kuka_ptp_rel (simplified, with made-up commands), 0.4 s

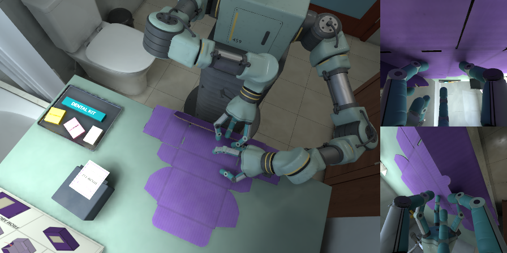R joints 111 3 -98 113 -143 112 134, 479 50 72, 59 -6 -80, -38 86 -35, 36, tips 0 -30 147, 16 9 144, -26 15 147. L joints 73 37 -62 92 -100 85 54, 536 64 32, 1 -71 -70, 87 34 -34, 69, tips 0 43 147, 36 -21 147, -37 -22 146. Torso joints 251. Base. Camera 770 7 745, -38 -11 -92, -38 93 4

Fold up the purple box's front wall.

R: PTP_REL {A1 0.04, A2 -0.04, A3 0.03, A4 0.04, A5 0.00, A6 0.07, A7 0.03}
R: GRIP(73.5)
R: SET_index({index_x 16.9, index_y 10.9, index_z -4.5})
L: PTP_REL {A1 -0.01, A2 0.06, A3 0.03, A4 0.13, A5 0.00, A6 -0.02, A7 0.07}
L: GRIP(88.5)
L: SET_thumb({thumb_x 0.0, thumb_y 2.1, thumb_z -0.1})
L: SET_index({index_x 3.9, index_y -1.2, index_z -1.5})
